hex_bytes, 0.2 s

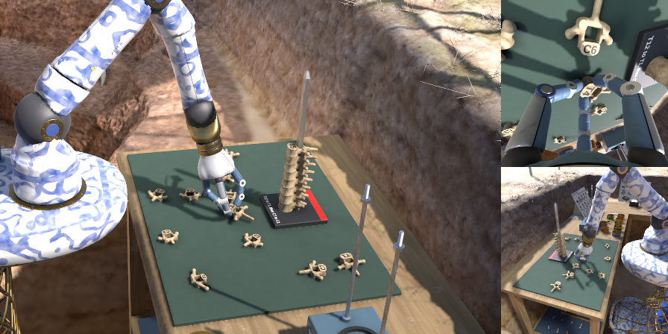R 10 1077 1590, 30 94 -14, 86 -34 -39, 23, tips 0 -11 145, 21 11 146, -21 11 146. Base. Camera 1110, 3 52 86, 100 -6 0

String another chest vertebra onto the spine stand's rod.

7FF89368B800800800F15800800800800800800800800800800800800
